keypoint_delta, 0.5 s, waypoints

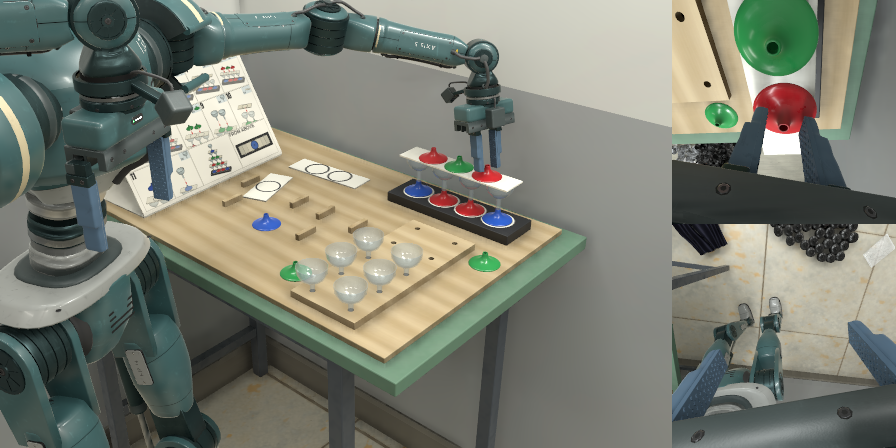R -220 391 756, 0 100 0, -37 0 -93, 110. L 287 659 1464, 10 98 -19, 87 0 49, 30. Base. Camera 807, -1 48 88, 100 1 0

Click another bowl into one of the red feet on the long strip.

R500501500500499500500499500 L485465489534500521466500483 B500500500
